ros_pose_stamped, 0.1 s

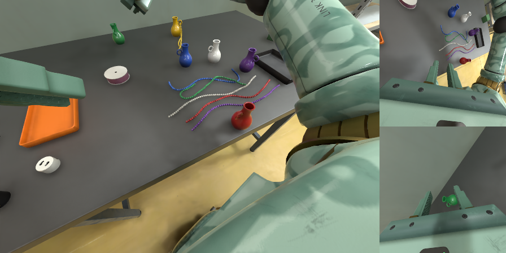R 895 -262 140, 91 -4 -42, -35 -62 -70, 54. L 434 -4 180, 20 -66 -72, -61 -66 44, 22. Camera 269 -44 270, 43 -35 -83, -63 -78 0
right_pose: {position: {x: 0.8948, y: -0.2615, z: 0.1396}, orientation: {x: -0.754, y: 0.379, z: -0.490, w: 0.221}}
right_gripper: {position: 0.0539}
left_pose: {position: {x: 0.4336, y: -0.0045, z: 0.1803}, orientation: {x: 0.887, y: -0.273, z: 0.206, w: 0.310}}
left_gripper: {position: 0.0220}

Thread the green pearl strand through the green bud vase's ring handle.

right_pose: {position: {x: 0.9011, y: -0.2464, z: 0.1313}, orientation: {x: -0.775, y: 0.319, z: -0.518, w: 0.170}}
left_pose: {position: {x: 0.4335, y: -0.0045, z: 0.1803}, orientation: {x: 0.887, y: -0.273, z: 0.207, w: 0.310}}
